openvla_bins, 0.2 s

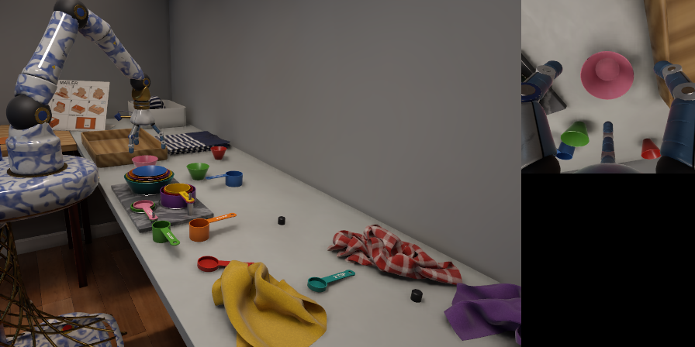R -467 -110 1483, -5 95 32, 35 -28 89, 133, tips 0 -74 146, 64 37 146, -65 37 147. Base. Camera 503, 4 -94 -33

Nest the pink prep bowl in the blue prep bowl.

128 138 131 128 128 128 220 128 134 128 124 125 128 131 126 128 128 128 128
